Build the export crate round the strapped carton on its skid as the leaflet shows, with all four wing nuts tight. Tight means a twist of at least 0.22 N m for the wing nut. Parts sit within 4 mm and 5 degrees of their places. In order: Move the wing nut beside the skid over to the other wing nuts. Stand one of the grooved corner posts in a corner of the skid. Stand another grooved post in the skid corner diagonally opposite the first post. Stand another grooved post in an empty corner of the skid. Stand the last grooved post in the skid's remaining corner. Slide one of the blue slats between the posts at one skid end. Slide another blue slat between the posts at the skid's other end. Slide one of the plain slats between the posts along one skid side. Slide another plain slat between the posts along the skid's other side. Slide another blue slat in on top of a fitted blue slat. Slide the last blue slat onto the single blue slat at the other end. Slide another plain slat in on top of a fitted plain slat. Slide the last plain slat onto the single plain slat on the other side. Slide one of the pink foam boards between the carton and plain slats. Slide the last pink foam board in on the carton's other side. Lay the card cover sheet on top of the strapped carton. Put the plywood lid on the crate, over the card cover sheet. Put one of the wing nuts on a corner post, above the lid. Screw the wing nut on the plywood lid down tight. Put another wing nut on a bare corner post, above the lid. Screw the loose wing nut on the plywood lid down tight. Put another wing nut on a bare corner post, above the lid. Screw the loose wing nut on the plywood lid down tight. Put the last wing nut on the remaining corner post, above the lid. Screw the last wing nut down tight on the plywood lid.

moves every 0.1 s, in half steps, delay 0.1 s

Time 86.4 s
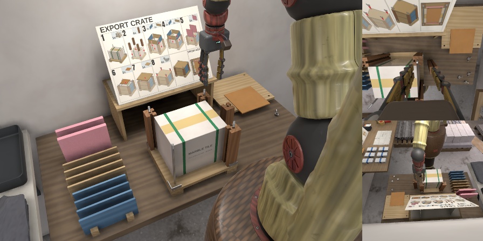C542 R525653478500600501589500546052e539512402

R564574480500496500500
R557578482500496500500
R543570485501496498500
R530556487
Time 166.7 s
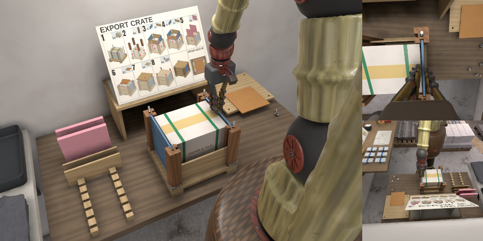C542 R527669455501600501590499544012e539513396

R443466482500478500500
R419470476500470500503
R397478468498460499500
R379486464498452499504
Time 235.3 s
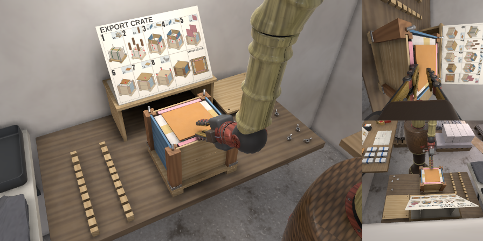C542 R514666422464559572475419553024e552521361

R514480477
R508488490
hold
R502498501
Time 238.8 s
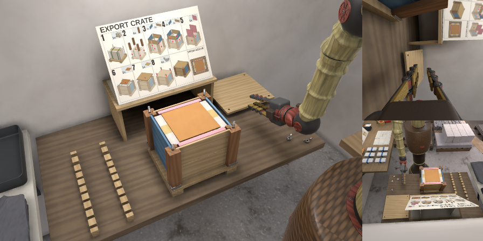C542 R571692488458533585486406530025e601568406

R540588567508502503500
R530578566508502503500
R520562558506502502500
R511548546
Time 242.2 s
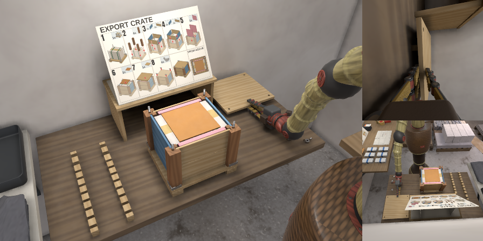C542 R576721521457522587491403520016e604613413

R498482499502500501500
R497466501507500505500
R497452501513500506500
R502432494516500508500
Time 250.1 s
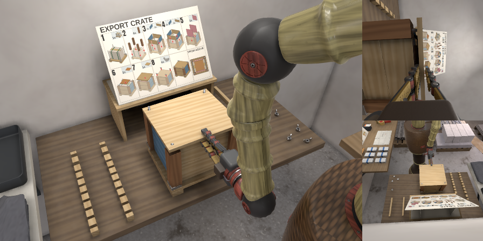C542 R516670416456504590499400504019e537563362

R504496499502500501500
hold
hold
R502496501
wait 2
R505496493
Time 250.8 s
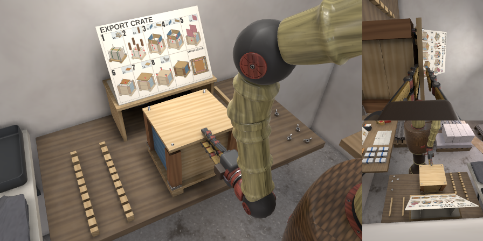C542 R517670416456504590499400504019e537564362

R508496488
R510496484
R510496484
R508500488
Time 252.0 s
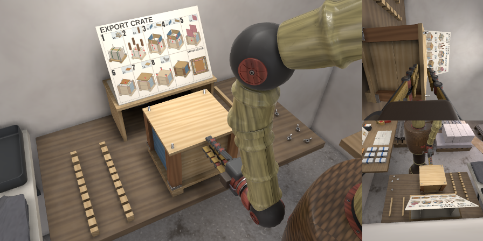C542 R521672407457518588493402517026e536552355

R512480483462500482500
R509490493477500488500
R503494497489500494500
hold
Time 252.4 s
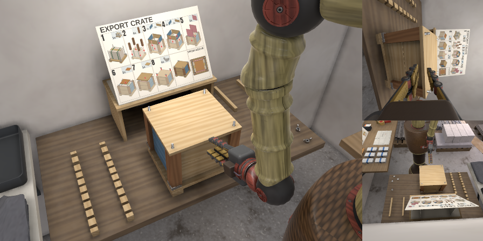C542 R523669404460542581482409538026e540536355

hold
hold
R504488499
R504476501
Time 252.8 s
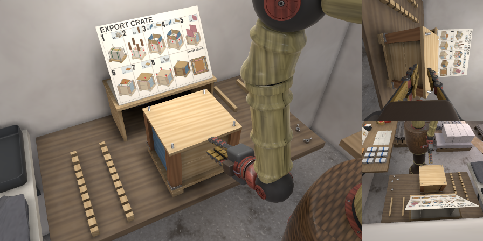C542 R522669404460542581482409538026e540536355

R502454501
R504434501
R504406501
R504386501
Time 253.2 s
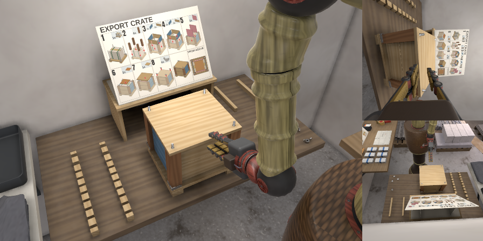C542 R523659404460543581482410539026e546523351

R504370501
R505366504
R514382509498502499500
R526408517494502498500
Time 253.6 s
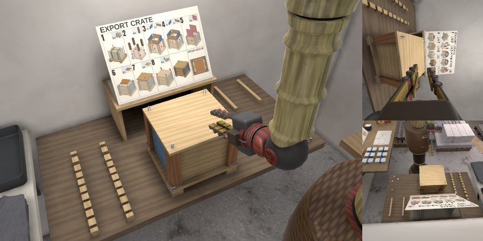C542 R523637404460543581482410539026e559504344

R543446528488498498500
R557478537484494499500
R578518544479496495500
R591548549474500491500
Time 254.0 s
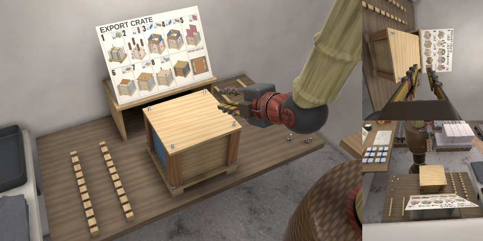C542 R530625409459550577480413545026e577490339

R600570554473506486500
R603576557474512483500
R605580558476516479500
R605578558474518476500
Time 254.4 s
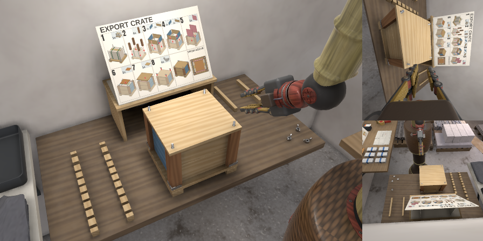C542 R551640421468568566474426562026e585492355

R606580556474516476500
R603578557474514476500
R603580557472512478500
R600578558471512479500
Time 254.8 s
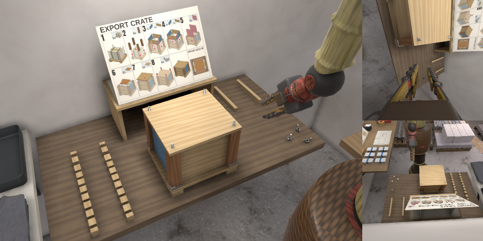C542 R572657433485582555470443577026e589499372

R601580556470510483500
R601580556469508485500
R601578556470506490500
R599578556469504491500
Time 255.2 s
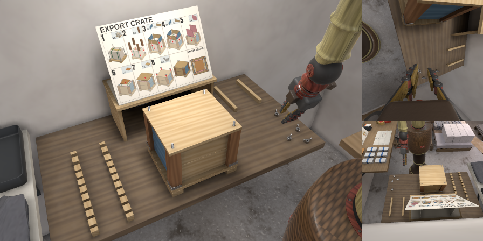C542 R592673445497593536470465589026e598511390

R601578556470504494500
R600580558472502496500
R597580555475504500500
R589584548477502500500
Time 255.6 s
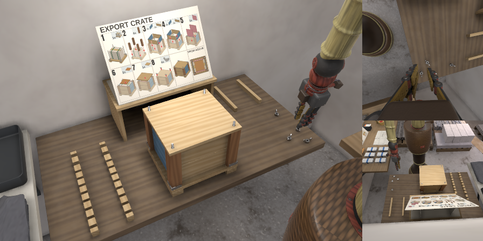C542 R612690457501599516471485594026e610528406

R571586539481502500500
R555584532485502501500
R533574520491502501500
R519560513496502501500
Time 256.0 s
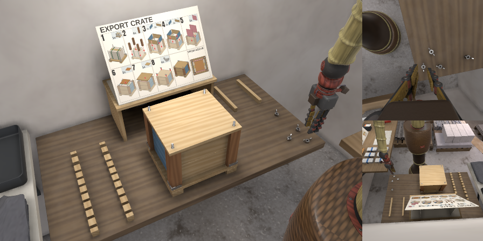C542 R626707465499600501473499596026e619547416

R509542505
R502526501
R499512497
hold
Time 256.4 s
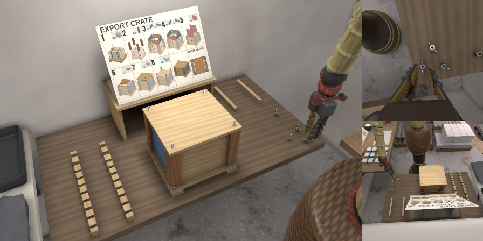C542 R628716467499600500473500596026e620554418

hold
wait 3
R498496495
R496496494
hold
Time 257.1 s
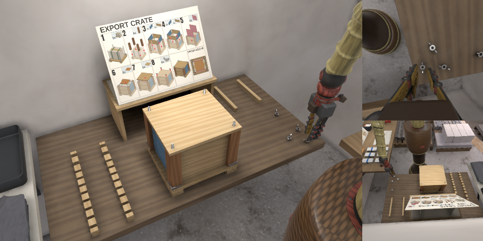C542 R628716467499600500473500596026e620554418

hold
R501496498
hold
R501500498
R499508497
R498518499
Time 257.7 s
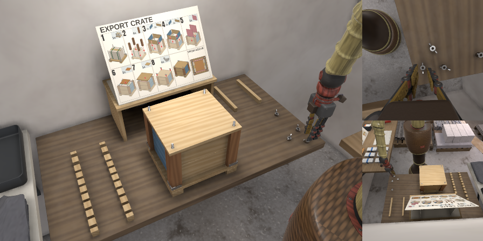C542 R627717466499600500473500596026e620555418

R496530499
R498532499500500500474
R498528495
R500516500
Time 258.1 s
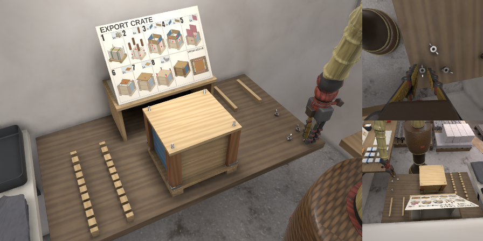C542 R627723466499600500473500596026e619560420

hold
hold
hold
hold
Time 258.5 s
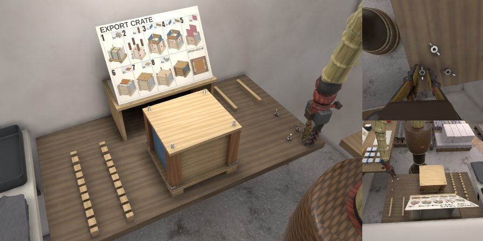C542 R627725467499600500473500596017e619562420

hold
hold
R498488495
R492478493500496500500
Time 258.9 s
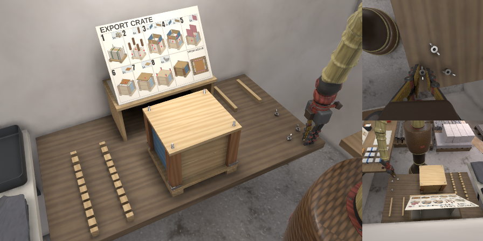C542 R627725467499600500473500596016e619561420

R481462489502490501500
R465450484500484500500
R448432478500476500500
R432420470498470499500
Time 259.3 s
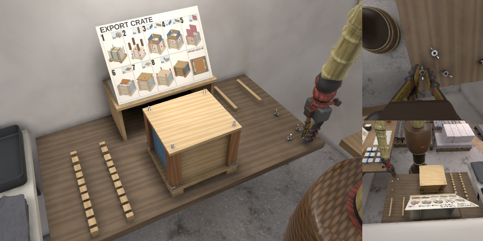C542 R623719465499600501468499595015e617555419

R418410463500462500500
R408406460497456501500
R401404457497452501500
R399406456497452501500
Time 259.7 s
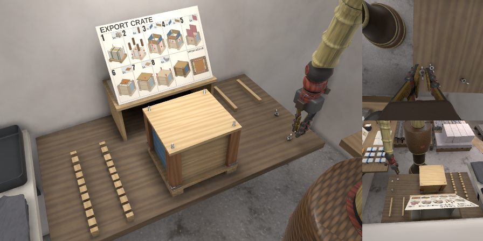C542 R608703458500600501445499584015e606538413

R399406456497452501500
R399404454497452501500
R399404454497452501500
R399404454499452502500
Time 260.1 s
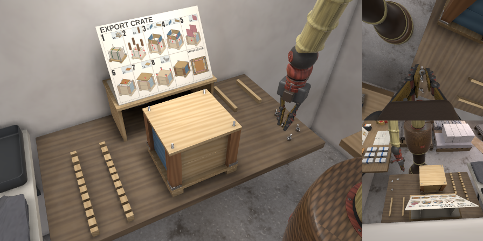C542 R585682449500600500418500558015e590517399

R397408456499452502500
R395412455497452501500
R391424454497452501500
R387438452497452501500
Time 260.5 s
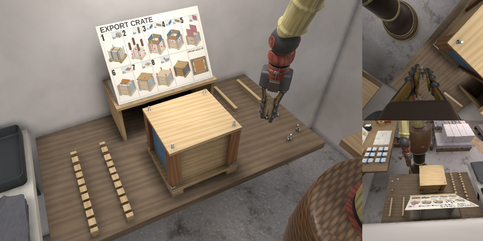C542 R565664440500600501404500528015e579504386

R382454449497452503500
R376464448499452504500
R371478445499452504500
R369486444499452502500
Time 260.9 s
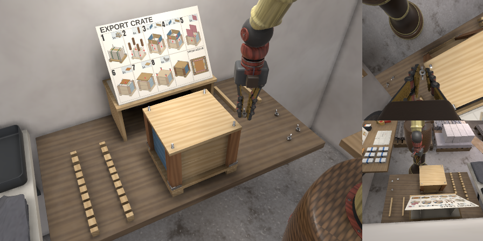C542 R542656430500600500400500495015e568500376

R368490441499452502500
R367490443499452502500
R371494445499452504500
R377498447499454504500
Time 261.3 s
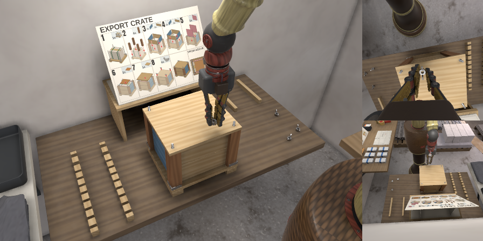C542 R515655418500600500407501463015e555501370

R391506454499460504500
R406514461499466502500
R430520469499474502500
R450520479499480502500
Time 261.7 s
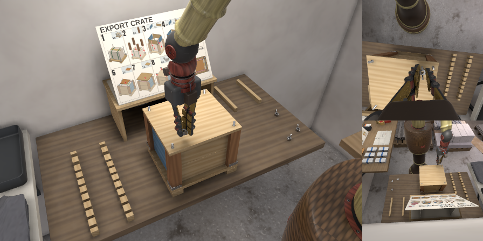C542 R496656410500600500419500441015e546504367

R474518489
R491516495499496502500
R499508497
hold
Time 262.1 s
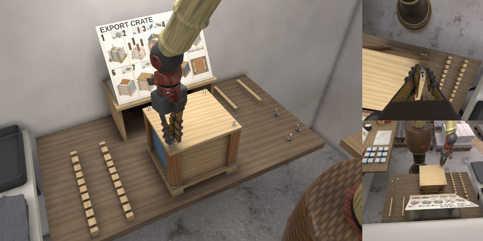C542 R489661407499600500425499434015e541509367

hold
hold
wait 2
R506498502
R508498503
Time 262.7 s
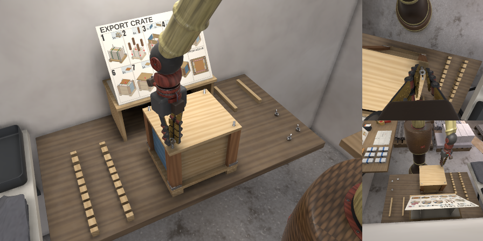C542 R489661407499600500425499434015e540509367

hold
hold
hold
hold
hold
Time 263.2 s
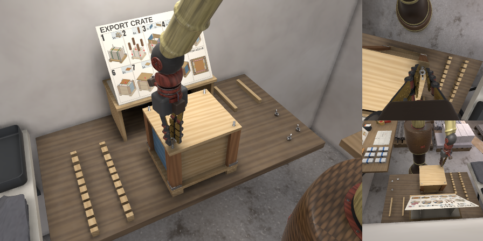C542 R489661407499600500425499434015e541509367

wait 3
R503500499
R503502499
R503504499
R504504499
R504506499
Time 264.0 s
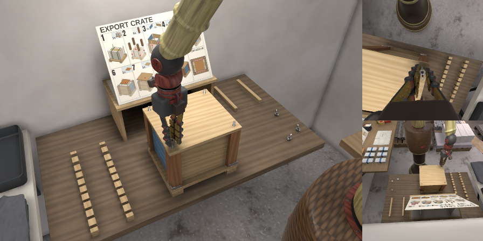C542 R489662407499600500425499434015e540510368

R504506499
R503508499
R502508501
R502506501
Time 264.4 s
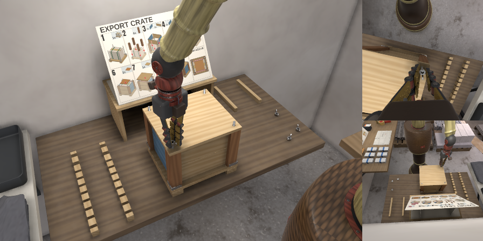C542 R489664407499600500425499434015e540510368

hold
hold
hold
R502498501500546500500
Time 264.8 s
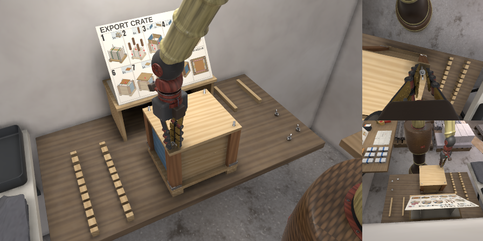C542 R489665407499600500425499434015e539511369

R502498501500592500500
R502498501499618502500
R504496501499620502500
R504496501500620500500
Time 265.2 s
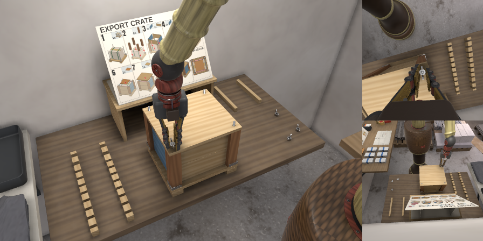C542 R489666407499600500400499499015e539511369

R504496499500620500500
R504496499500620500500
R504496499497622501500
R504496499497622501500
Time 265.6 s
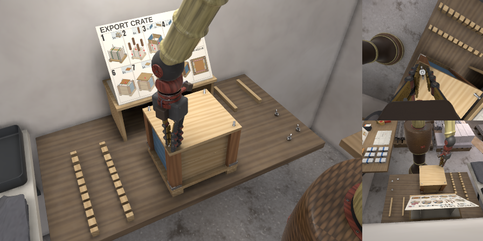C542 R489666407499600500432499574015e539511368

R504496499497614501510
R503496499500574500500
hold
hold
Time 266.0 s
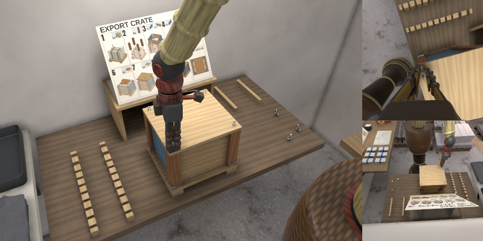C542 R489666407499600501480499598017e539511368

R503496499498500499500
hold
hold
hold
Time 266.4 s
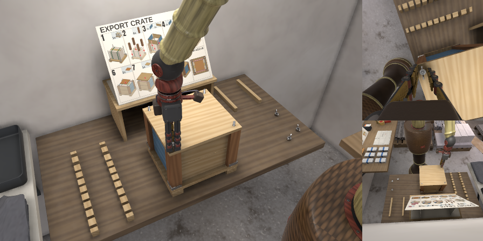C542 R489666407499600500480500598025e539511369

hold
R483486494
R463478491502500501474
R450478491
R456488491
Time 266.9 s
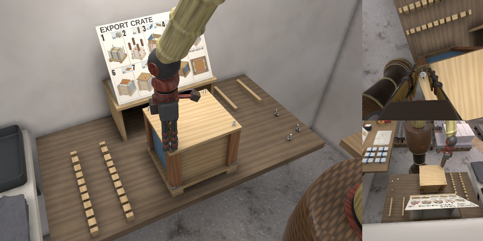C542 R484663406499600501480499598025e537511367

R475494500
R495496513
R524498536
R543496553
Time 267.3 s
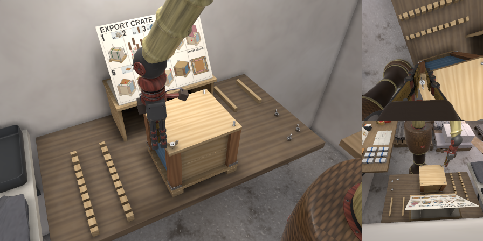C542 R479663406500600501480499598012e535512367

R568496549
R584496527
R586498490500500500500
R565494459
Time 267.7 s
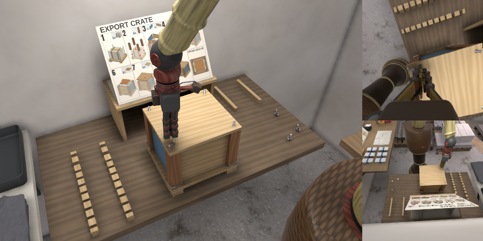C542 R490663415499600500480500598000e541511371

R527498435
R486500432
R448504444
R426506464
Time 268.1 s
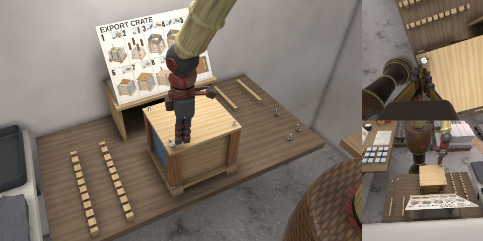C542 R495662404498600501481499598000e542507365

R420504500
R432502531
R471498560
R514494568
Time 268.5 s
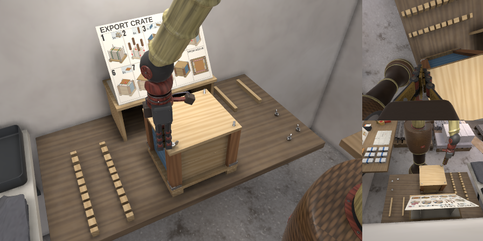C542 R480663405500600500480500598000e535513367

R556494558
R581492535
R587496499
R573496468
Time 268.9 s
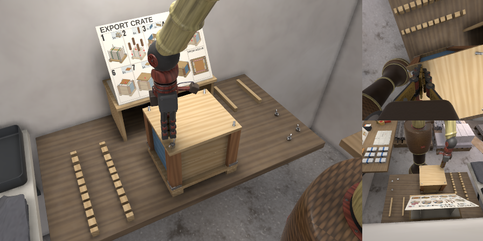C542 R489663415499600499481500598000e540512372

R539500442
R501500430
R460502438
R434506452
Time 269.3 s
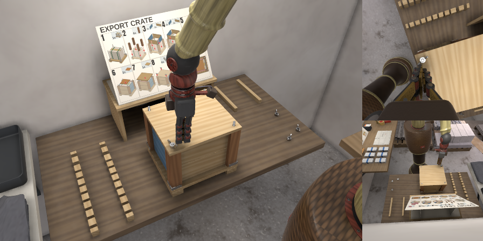C542 R496662405498600501481499598000e543507365

R422506488
R422500524
R456498553
R496496566
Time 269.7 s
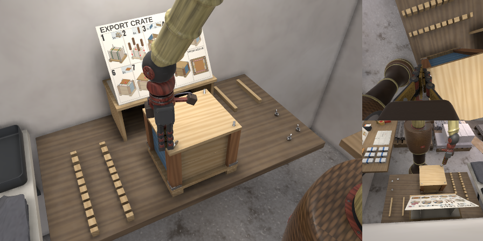C542 R481663404500600500480500598000e535513367

R544494562
R573494545
R589494512
R583498480
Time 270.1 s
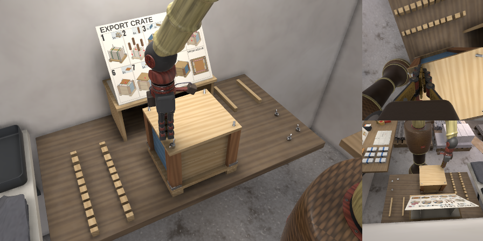C542 R487663414499600499481500598000e540512371

R551498450
R515500433
R470500434
R440502447
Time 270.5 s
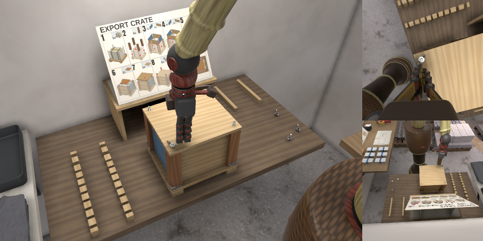C542 R497663406498600500481499598000e543507366

R417498482
R420498512
R446498545
R482496564
